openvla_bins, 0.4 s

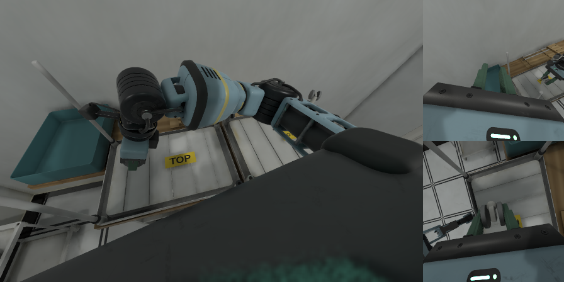R -209 48 380, -44 59 68, -19 -80 57, 38. L -494 -58 1, 0 -57 82, 89 38 26, 26. Base. Head -23 54. Camera 524, 0 -58 -81

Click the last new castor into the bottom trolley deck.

128 128 128 128 128 128 65 128 128 128 128 128 128 60 125 100 117 128 128
